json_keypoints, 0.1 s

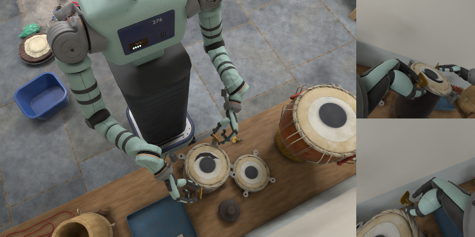R 578 -71 995, 43 78 -47, 85 -52 -10, 15, tips 13 20 105, 13 59 106, 5 37 62. L 445 88 994, 19 -92 -34, -98 -20 0, 15, tips 13 -20 105, 13 -59 105, 5 -36 62. Base. Camera 613 -148 1851, -33 15 -93, 44 90 0
{"right": {"points": [527.1, -163.8, 1051.0, 563.5, -61.7, 996.7, 593.0, -80.0, 993.2], "thumb": [12.8, 20.0, 104.7], "index": [13.0, 58.6, 105.6], "middle": [5.3, 36.6, 62.0]}, "left": {"points": [421.7, 198.9, 1034.4, 427.7, 84.8, 993.8, 461.8, 91.9, 993.9], "thumb": [12.7, -20.1, 104.8], "index": [13.0, -58.6, 105.0], "middle": [5.0, -36.3, 62.5]}, "base": [0.0, 0.0, 0.000]}

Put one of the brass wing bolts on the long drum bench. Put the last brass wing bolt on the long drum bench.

{"right": {"points": [530.5, -155.6, 1049.9, 567.4, -53.8, 995.4, 596.7, -72.2, 991.9], "thumb": [12.3, 19.9, 104.0], "index": [12.3, 58.8, 104.8], "middle": [4.5, 36.7, 62.1]}, "left": {"points": [421.6, 196.4, 1034.0, 427.4, 82.3, 993.3, 461.8, 89.4, 993.4], "thumb": [12.7, -19.6, 105.1], "index": [12.9, -58.0, 105.1], "middle": [4.9, -36.3, 62.8]}, "base": [0.1, 0.0, 0.000]}
